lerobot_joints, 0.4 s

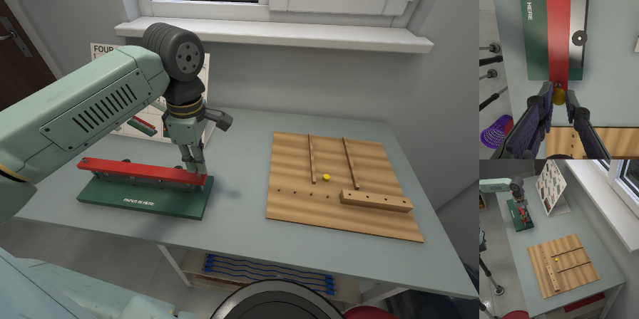R joints -110 105 67 120 64 101 57, 484 266 143, 0 0 -100, 96 28 0, 18. Torso joints 556. Base. Camera 228 35 505, 62 30 -73, 43 -90 0
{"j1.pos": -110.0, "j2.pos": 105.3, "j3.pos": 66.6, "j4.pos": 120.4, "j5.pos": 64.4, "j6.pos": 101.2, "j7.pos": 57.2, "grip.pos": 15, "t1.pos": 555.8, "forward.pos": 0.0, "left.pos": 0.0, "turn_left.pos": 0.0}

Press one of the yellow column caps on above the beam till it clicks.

{"j1.pos": -110.5, "j2.pos": 104.3, "j3.pos": 67.9, "j4.pos": 121.3, "j5.pos": 65.9, "j6.pos": 100.6, "j7.pos": 57.6, "grip.pos": 8, "t1.pos": 555.8, "forward.pos": -0.1, "left.pos": 0.1, "turn_left.pos": 0.0}
